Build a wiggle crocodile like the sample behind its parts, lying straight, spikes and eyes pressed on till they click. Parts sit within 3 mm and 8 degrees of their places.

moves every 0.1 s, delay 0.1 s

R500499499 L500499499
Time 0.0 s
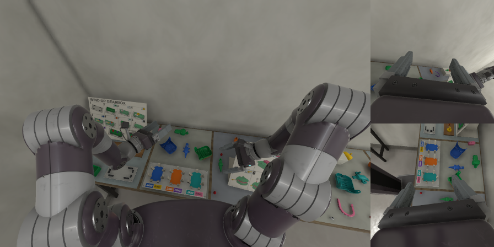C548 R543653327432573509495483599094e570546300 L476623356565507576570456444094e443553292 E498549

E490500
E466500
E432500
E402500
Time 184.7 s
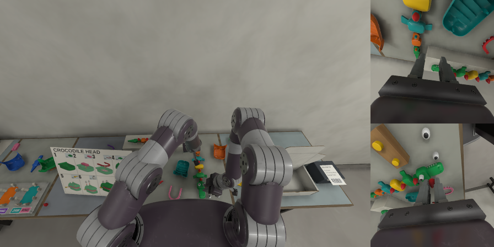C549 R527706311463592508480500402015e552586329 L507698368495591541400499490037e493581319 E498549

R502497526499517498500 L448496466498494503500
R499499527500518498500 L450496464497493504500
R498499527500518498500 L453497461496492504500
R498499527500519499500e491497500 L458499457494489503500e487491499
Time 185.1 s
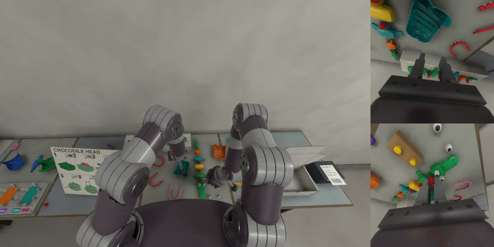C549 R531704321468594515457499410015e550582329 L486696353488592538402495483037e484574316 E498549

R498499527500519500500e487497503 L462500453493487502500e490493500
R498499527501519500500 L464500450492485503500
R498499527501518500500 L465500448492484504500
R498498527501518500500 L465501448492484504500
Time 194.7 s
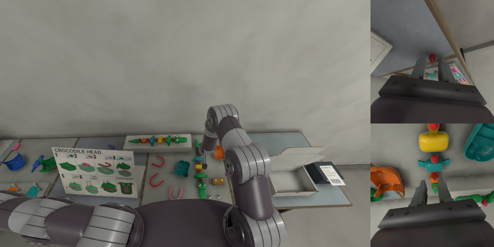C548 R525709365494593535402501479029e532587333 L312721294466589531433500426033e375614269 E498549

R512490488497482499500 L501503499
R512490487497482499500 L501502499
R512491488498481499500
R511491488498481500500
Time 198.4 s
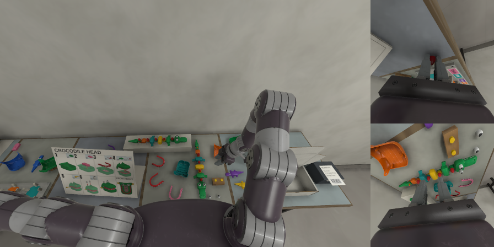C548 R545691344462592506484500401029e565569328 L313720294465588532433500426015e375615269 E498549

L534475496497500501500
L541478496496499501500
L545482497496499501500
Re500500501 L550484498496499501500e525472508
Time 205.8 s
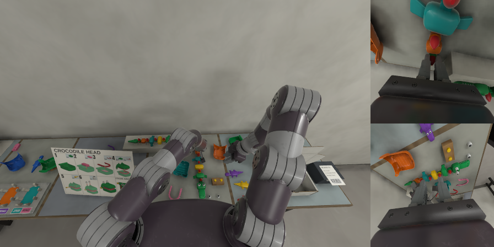C548 R554682343461592507484500401029e570561321 L520718384497588547400501493015e498610324 E498549

L497509498
L497511498
L497511498
L496512498
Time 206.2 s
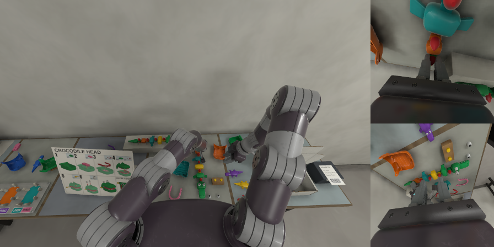C548 R554682343461592507484500401029e571561322 L520718385497588548400501493015e499611325 E498549

hold
L496512498
L496510498
L497506497
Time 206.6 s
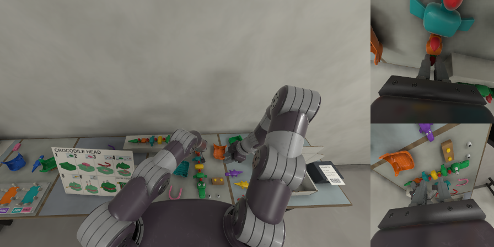C548 R554682344461592507484500401029e571561322 L520719385497587548400501493015e499611325 E498549

L497501497
L497500497
hold
hold
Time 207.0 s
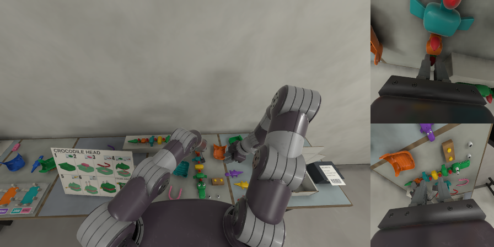C549 R554682343461592506484500401029e570561321 L520718384498588547400501494015e498610324 E498549

hold
hold
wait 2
Re498502496 L498499501
L498499503
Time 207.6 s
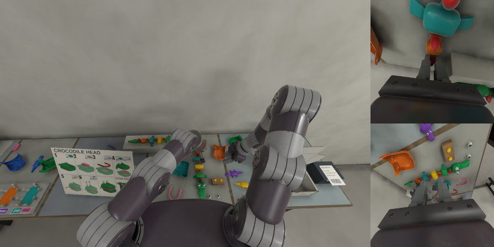C549 R554682343461592507484500401029e570561321 L520718384498588547400501494015e498610324 E498549

hold
hold
L499499498
L499498497
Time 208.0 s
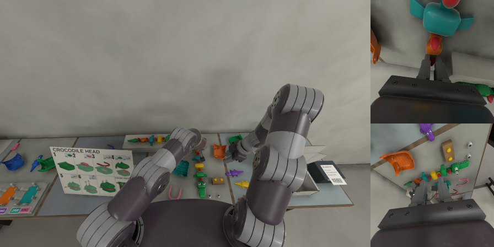C549 R554680343461592507484500401029e570559320 L520716385497588547400501493015e498609324 E498549

hold
hold
hold
L499499499500500500514
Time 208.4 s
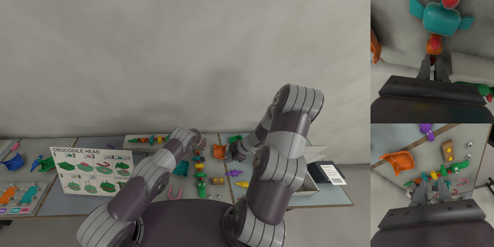C549 R554680343461592506484500401029e570559320 L520716384497588547400500494015e498608324 E498549

hold
R499499499 L499499498
hold
hold
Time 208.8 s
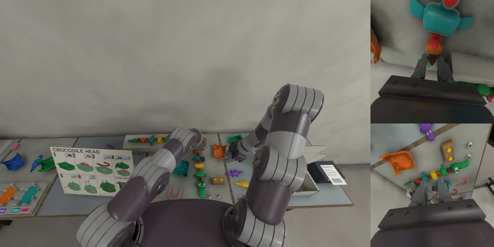C549 R554680343461592506484500401029e570559320 L520716384497588547400500493029e498608324 E498549

L499494497
L499489495
L499483492500502500500
L499479488499505500500
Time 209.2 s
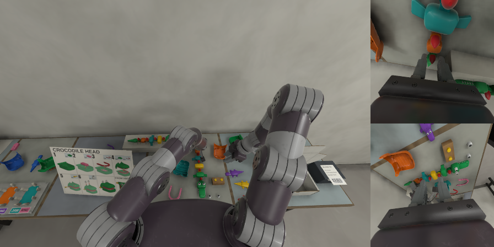C549 R554680343461592506484500401029e570559320 L520714383497588547400500494029e498606323 E498549

L497480483497509501500
L495484480497512502500
L493488478496515502500
L493490476496517502500
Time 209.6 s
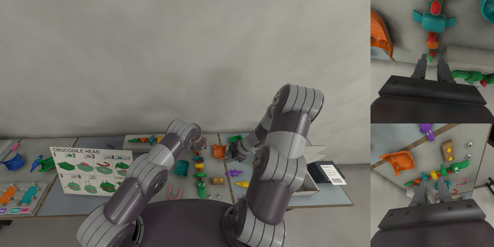C549 R554680343461592506484500401029e570559320 L519706378502589545400499506029e497595322 E498549

L493491476496518502500
L493491476496518502500
L493492475497518501500
L492492475498518501500
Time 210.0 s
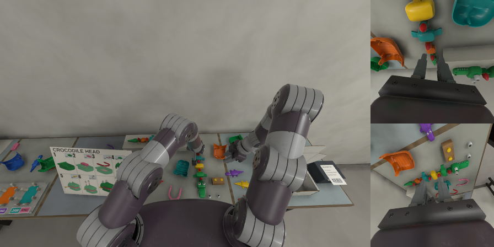C549 R554680343461592506484500401029e570559320 L517702368510592538405497532029e494586320 E498549

L492491476498518501500
L493490476498519500500
L493491476498519500500
L492491476499518500500
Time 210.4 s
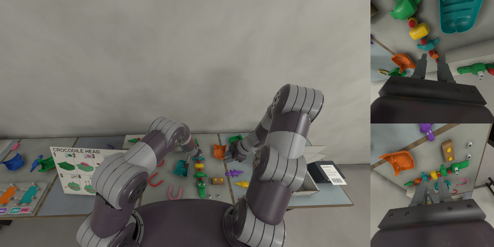C549 R554680343461592506484500401029e570560320 L515699360518593533416498554029e486583311 E498549

L493491477499518499500
L494491477500518498500
L494492478500517498500
L495493479500516499500
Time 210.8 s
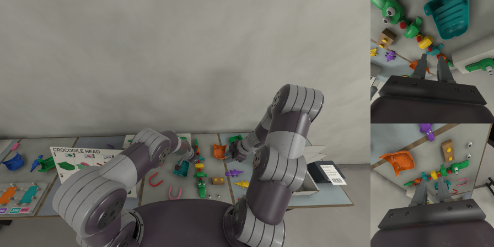C549 R554680343461592506484500401029e570560320 L513694350527593525434499575029e476584300 E498549

L496494484500512499500e491497490
L497496490500507499500e495497495
L498498495500503499500e498500498
L499500497500501500500
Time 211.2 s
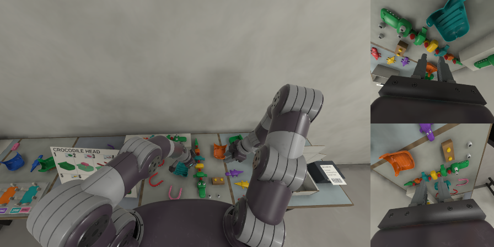C548 R554680343461592506484500401029e570560320 L512692343534592520450500587029e472583294 E498549

hold
hold
L499499499
hold
L499499500500500500504
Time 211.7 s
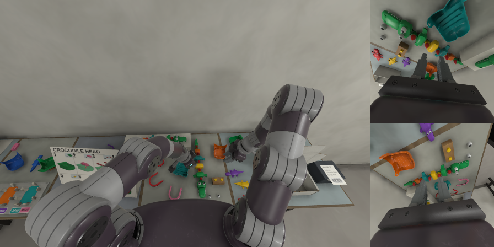C548 R554680343461592506484500401029e570560320 L511692342534592519452499588029e472583294 E498549

L500500502500498500500
L501501506500495500500
Re499500500 L502503511499490501500e511497515
L503504516499486501500e515498519
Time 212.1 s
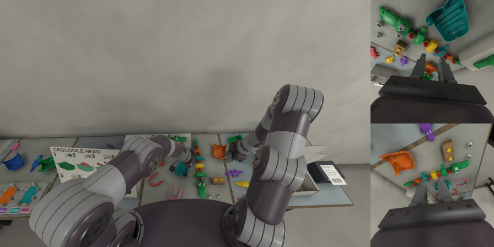C548 R554680343461592507484500401029e570560320 L512692344533592521447500585033e473583295 E498549

Re501500500 L504505519500484501500e516499521
Re500500499 L505505521500483501500e518499522
L505505521500482501500
L504504522501482500500
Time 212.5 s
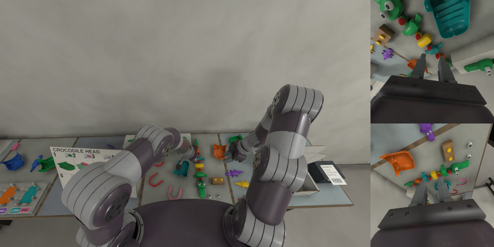C549 R554680343461592507484500401029e570560320 L514695353525593526428500570033e479582304 E498549

L504505521501482500500
L505505521501482499500
L506504522502482499500
L506503523503482499500
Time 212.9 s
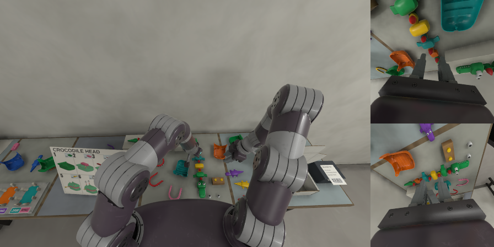C549 R554680343461592507484500401029e570560320 L516697361518593532414499550033e487582314 E498549

L505504523503482499500
L506504523503483498500
L506506524504483498500
L506509526504483498500
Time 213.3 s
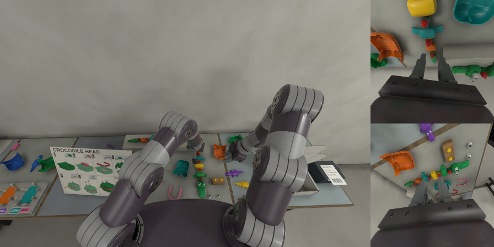C549 R554680343461592507484500401029e570559320 L518700371509592539403499526033e494585321 E498549

L506512526503484499500
L506512525502486499500
L505509520502490499500
L503505513502494499500
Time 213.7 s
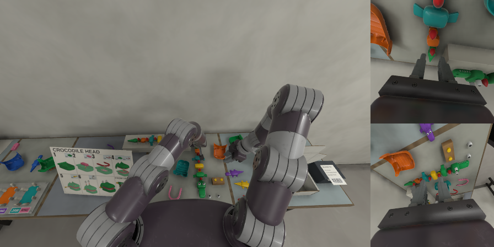C549 R554680343461592507484500401029e570559319 L520707382499591543400500499033e497597323 E498549

L502501507502497499500
L501498502501499500500
L500498500
hold
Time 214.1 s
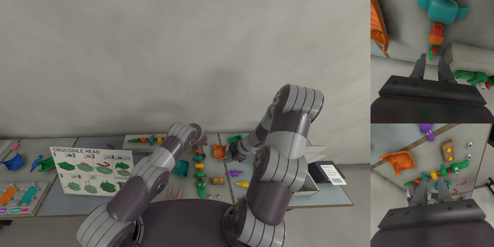C549 R554680343461592507484500401029e570559320 L521708384498590544400500495033e498601324 E498549

hold
L499501500
L499505500
L499511500
L499514500
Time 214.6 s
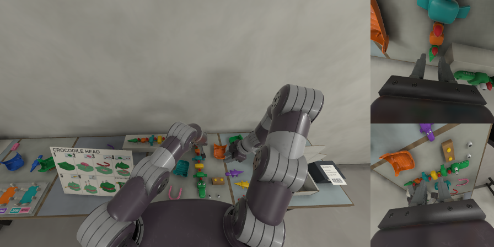C549 R554680343461592506484500401029e570559320 L521709385498590544400500495033e497602324 E498549

L499512500
L499508500
L500503499
hold
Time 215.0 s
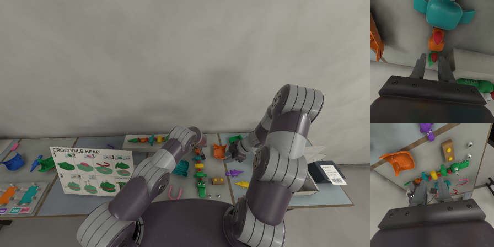C549 R554680343461592506484500401029e570559319 L521714385498590544400500495033e498608324 E498549

L499499499
hold
hold
hold
L499499499500500500477
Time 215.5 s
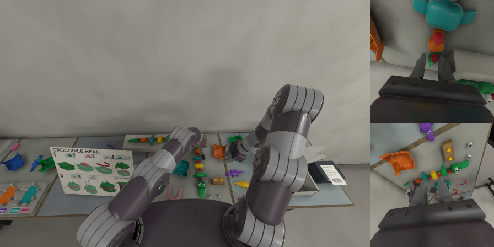C549 R554680343461592506484500401029e570559320 L521715385498590544400500495033e498608324 E498549

hold
hold
hold
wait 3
L498499498
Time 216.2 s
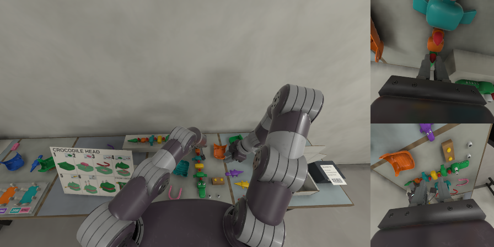C549 R554680343461592506484500401029e570559320 L521715385498590544400500495015e498608324 E498549

hold
hold
L499499499
hold
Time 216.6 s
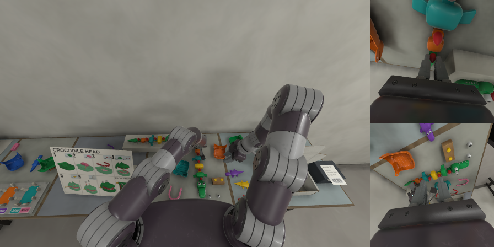C549 R554680343461592506484500401029e570559320 L521715385498590544400500495015e497608324 E498549

hold
L499499499501500499514
hold
L499499498500500500500
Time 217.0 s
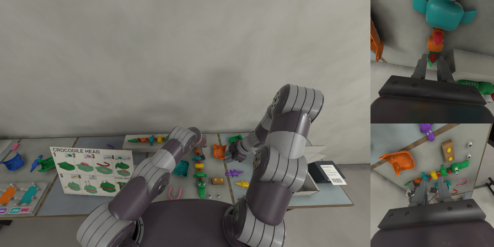C549 R554680343461592506484500401029e570559320 L521715385498590544400501495029e497608325 E498549

hold
L499496498
L499492497
L499486494500501500500
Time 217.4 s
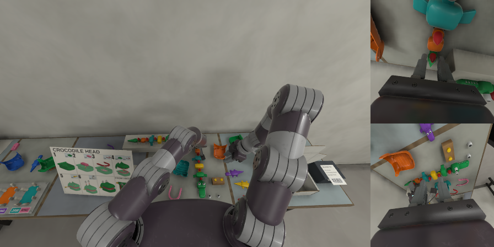C549 R554680343461592506484500401029e570559320 L521714385498590544400500495029e498608324 E498549

L499480490499503500500
L497479485498506501500
L495482481498510501500
L494486478497514501500
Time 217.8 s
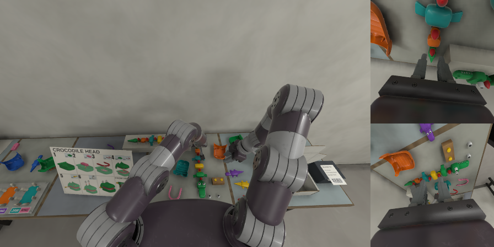C549 R554680343461592506484500401029e570560320 L520708382500590543400500500029e497598323 E498549

L493489476496517502500
L492491475497518502500
L491492475497518501500
L491491474497518501500
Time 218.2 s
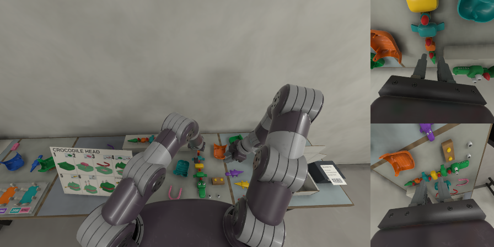C549 R554680343461592506484500401029e570560320 L519702373507592539403498523029e495588322 E498549

L491491474498518500500
L491491474498518500500
L491491474498518500500
Re500501501 L492491475499518500500e478498476
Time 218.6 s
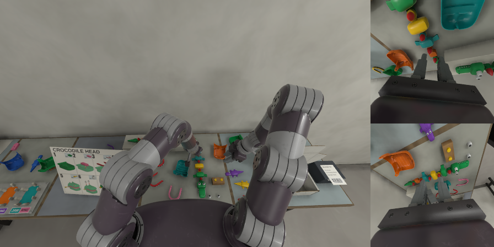C549 R554680343461592506484500401029e570560320 L515698362518593532414499552029e489583316 E498549

Re500500501 L492492475499518500500e477502472
Re500500501 L491492475499518500500e477502472
Re499500501 L492491476500518499500e478502474
L493491477501518498500e480500477
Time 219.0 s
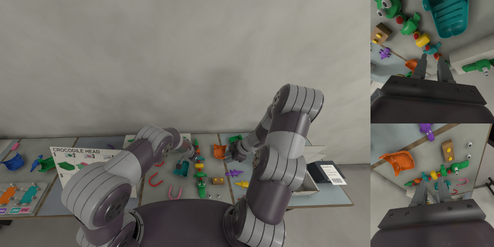C549 R554680343461592506484500401029e570559320 L512694352526593525431499573029e479583304 E498549

Re499501499 L493492478501517498500e484499481
L494494481501513498500e488497487
L496495487500509499500e493496493
L497497492500505500500
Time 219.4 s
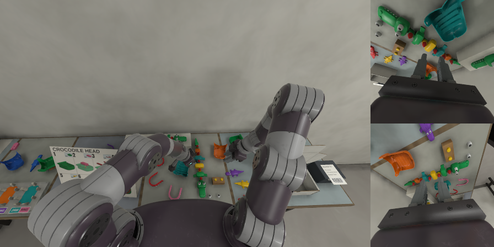C548 R554679343461592506484500401029e570559320 L511691344533592521448500585029e472581296 E498549

L498499497500502500500
hold
hold
hold
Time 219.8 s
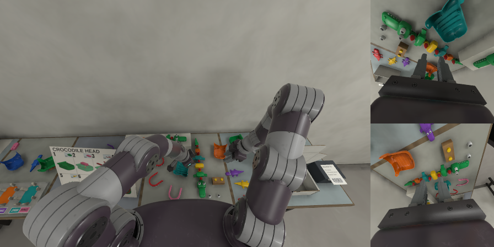C548 R554679343461592506484500401029e570559320 L510690342534592519452500588029e471581294 E498549

hold
hold
hold
hold
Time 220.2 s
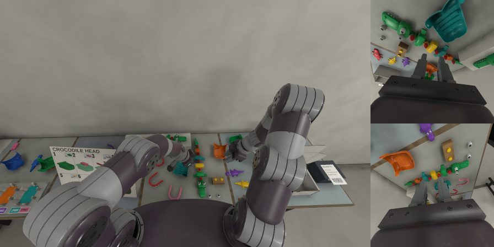C548 R554679343461592506484500401029e570559320 L510690342534592519452500588029e471581294 E498549

hold
hold
hold
hold
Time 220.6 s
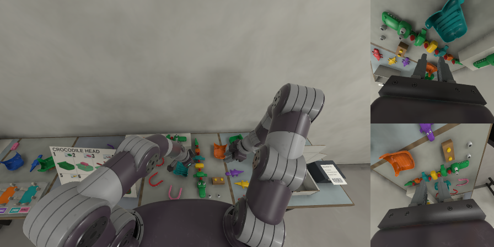C548 R554679343461592506484500401029e570559320 L510690342534592519452500588029e471581294 E498549

done
